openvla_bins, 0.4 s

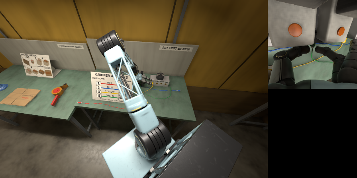R 82 -55 1176, 38 58 72, 92 -16 -36, 14, tips 0 -20 158, 30 121 160, 0 18 160, -30 124 158. Base. Camera 1709, 0 -66 -75

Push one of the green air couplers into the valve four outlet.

128 127 121 128 128 128 24 128 129 128 128 129 127 128 127 128 128 128 128 128 128 128
